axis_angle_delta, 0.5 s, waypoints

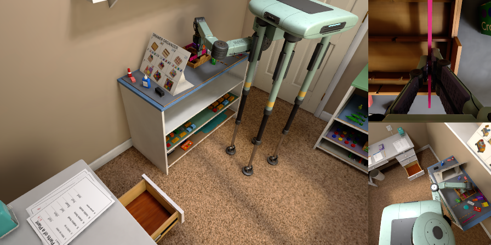R 545 314 830, 1 -2 -100, -92 -39 0, 4. Base. Camera -964 1124 1695, 66 -30 -69, -41 -91 1

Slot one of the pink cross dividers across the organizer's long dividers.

position: -0.1 0.1 -1.1; rotation: -0.94 -0.34 -0.01 0.7; gripper: 0.0
base: 0.0 0.0 0.0
